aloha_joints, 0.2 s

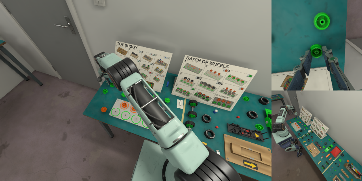R joints -57 77 -8 46 2 52 46, 466 546 28, 14 2 -99, -13 99 0, 31. Torso joints 402. Base. Camera -13 160 767, 53 20 -82, 35 -94 0
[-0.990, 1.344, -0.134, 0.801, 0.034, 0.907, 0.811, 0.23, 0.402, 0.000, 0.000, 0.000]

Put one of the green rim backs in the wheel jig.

[-0.994, 1.309, -0.135, 0.835, 0.033, 0.908, 0.811, 0.16, 0.402, 0.000, 0.000, 0.000]
